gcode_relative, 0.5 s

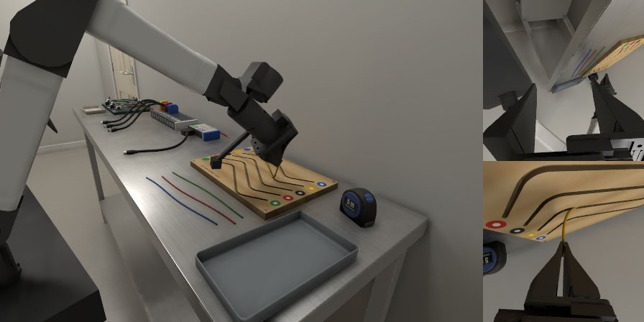R 588 -438 75, 74 -20 -64, 52 78 34, 3. L 217 39 115, 37 -69 -62, 92 19 35, 75. Camera 93 -775 319, 69 62 -38, 68 -74 2

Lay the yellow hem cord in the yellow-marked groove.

T1 G91 G1 X5.8 Y-12.7 Z-17.3 A1.8 B-0.5 C-2.8 S2.6
